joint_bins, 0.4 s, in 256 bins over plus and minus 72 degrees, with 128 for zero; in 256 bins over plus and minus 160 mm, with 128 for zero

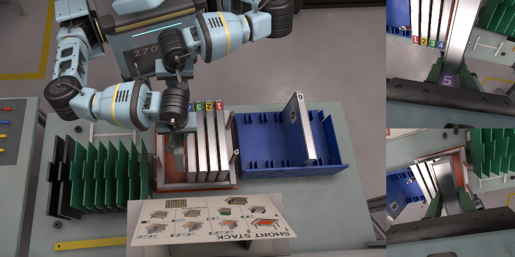R joints 118 15 -87 78 107 -102 82, 473 -49 1227, 0 0 -100, -28 -96 0, 35. L joints 130 15 -89 108 121 -90 76, 304 1 1229, 0 0 -100, -28 -96 0, 35. Torso joints 512. Base. Camera 796 -120 2119, -34 13 -93, 33 94 1

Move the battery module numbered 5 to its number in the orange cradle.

117 133 122 140 120 140 133 0 118 127 118 139 114 141 135 1 127 128 128 128
